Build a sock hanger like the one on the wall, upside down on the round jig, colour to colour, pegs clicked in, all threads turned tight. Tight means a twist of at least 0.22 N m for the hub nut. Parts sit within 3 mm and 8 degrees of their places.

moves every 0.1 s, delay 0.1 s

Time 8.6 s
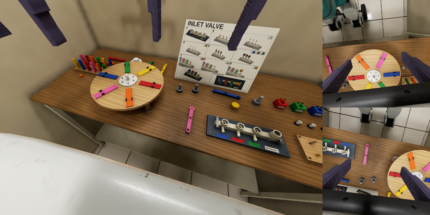C553 R517525303500600500403500526128e572475254 L440525306499600500404500527128e393478250 E515553

hold
R505504500500498500500
R514509499500494500500
R527519499500489500500
R540529498500484500460
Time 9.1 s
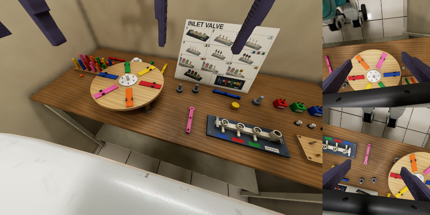C553 R522528303500600500402500520128e575476254 L440525306500600500404500527128e394478250 E515553

R549535497500480500460e549517494
R551537497500479500460e548520491
R551537497500479500462e545524491
R550536498499479500500e542526490
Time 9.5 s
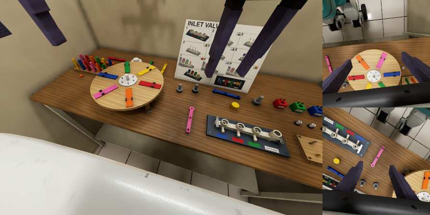C553 R543544302500600501401500490058e596483252 L440524306500600500404500526128e393478250 E515553

R541530498499483499500e532522490
R528521498500488499500e521516492
R515511499500493499500e511508495
R506504500
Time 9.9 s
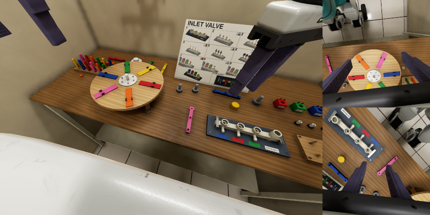C553 R559556301500600500406500467050e611493247 L440524306500600500404500526128e393478250 E515553

hold
hold
hold
B500500495
B500500482
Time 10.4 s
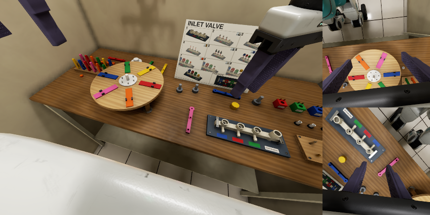C553 R560556301500600500406500466050e611494247 L440525306499600500404500526128e393478250 E515553

B500500465
R502500500 B500500451
L502500500 B500500441
R501500499 B500500436
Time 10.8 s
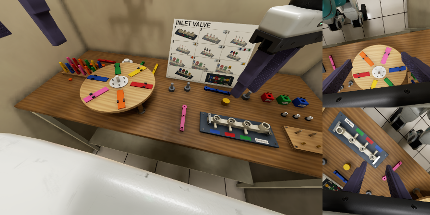C553 R560556301500600500406500466050e612494247 L440525306500600500404500527128e393478250 E515553

R500500499 B500500436
L500500500 B500500441
B500500451
B500500465
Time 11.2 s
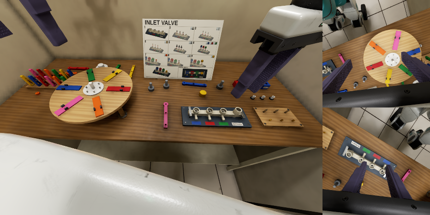C553 R560556301500600500406500466050e612494247 L440525306499600500404499526128e394478250 E515553

R499500500500500500500 L499500500 B500500482
hold
R499500501 L498500500
R499500501
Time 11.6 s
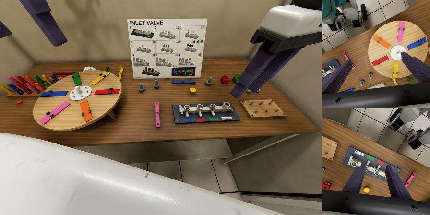C553 R560556301500600500406500466050e612494247 L440525306499600500404499526128e394478250 E515553

hold
hold
E503498
E518490
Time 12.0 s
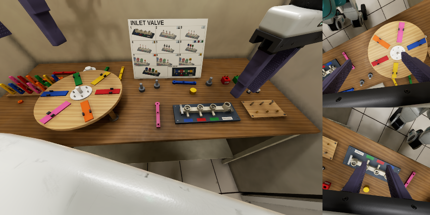C553 R560556301500600500406500466050e611494247 L440525306499600500404500527128e393478250 E515553

E540479
E553472
E546475
hold
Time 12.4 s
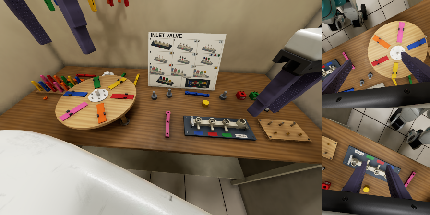C548 R570558290500600500402500482050e613496228 L453526314499600500409500542128e398480267 E524548

hold
hold
hold
hold
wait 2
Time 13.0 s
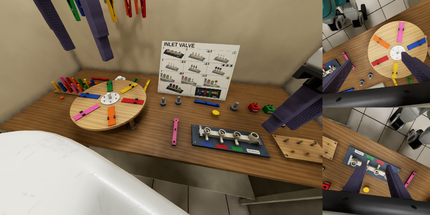C546 R574559285500600500401500488050e613497221 L458527317499600500412500548128e401481273 E528546

hold
L498500500500499499500
L494500500500498497500
L491500500499497495500
L488501500499495494500e485511495
